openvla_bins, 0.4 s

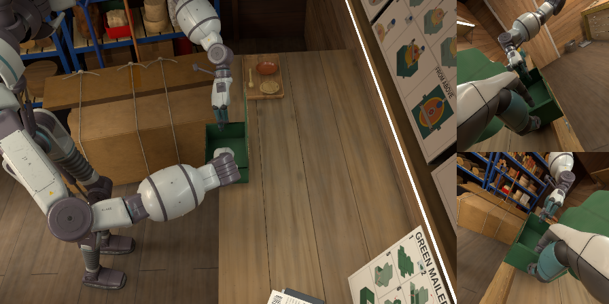R -13 80 1615, 8 55 83, 4 -83 55, 0, tips 22 47 152, 26 70 153, 9 56 78. L -26 -109 1750, 7 80 59, -6 -59 80, 13, tips 22 -35 153, 23 -83 154, 9 -54 89. Base. Camera 1278, -5 -68 -73

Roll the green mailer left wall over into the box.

128 128 128 128 128 128 0 128 128 128 128 128 128 128 128 128 112 85 122 128 123 124 58 127 137 128 127 120 128 127 127 131 128 128 128
